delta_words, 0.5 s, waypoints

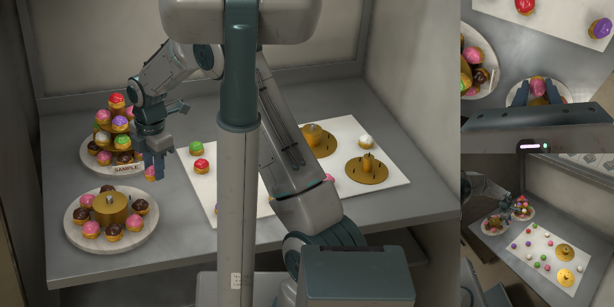R -168 978 1213, 1 100 0, 65 0 -76, 32. Camera 1068, 1 61 79, 100 -1 0

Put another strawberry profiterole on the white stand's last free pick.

R left 48 up 3 near 9 cw 1 close 3
